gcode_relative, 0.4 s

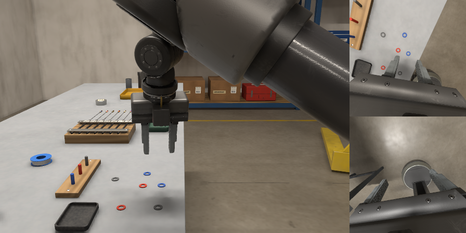R 451 68 984, 0 0 -100, 0 -100 0, 110. L 479 606 949, 24 5 -97, 17 -99 -1, 43. Camera -122 555 1175, 97 3 -26, 3 -100 -1

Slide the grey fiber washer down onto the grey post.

T2 G91 G1 X29.5 Y74.3 Z-26.7 A0.4 B-6.5 C4.2 S30.3
